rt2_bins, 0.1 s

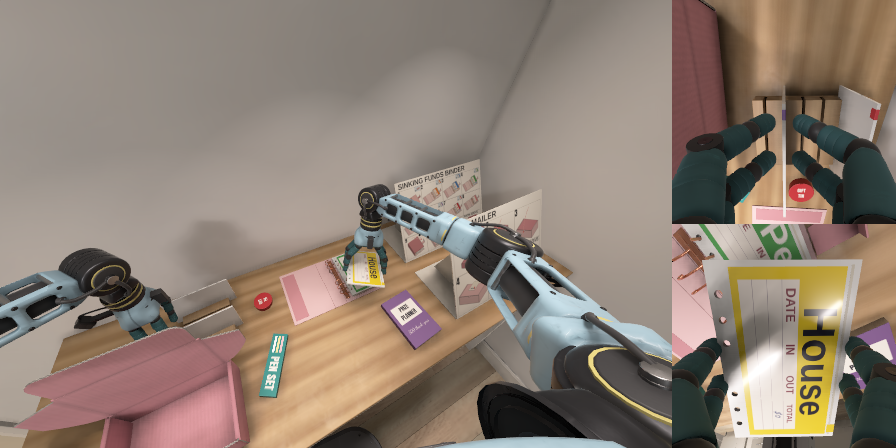R 505 -251 918, -24 15 -96, -39 -92 -5, 100, tips 19 -58 132, 19 58 132, -19 58 133, -19 -59 133. L 475 281 948, -1 0 -100, 99 16 0, 13, tips 18 15 131, 19 -15 131, -19 -15 130, -19 15 131. Base. Camera 134 -27 1485, 69 -24 -68, -33 -94 0

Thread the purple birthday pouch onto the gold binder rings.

0 135 123 129 126 120 140 61 128 128 128 128 128 128 128 128 128 128 128 128 128 128 128 128 128 128 223 128 128 128 128 128 128 128 128 128 128 128 128 128 128 128
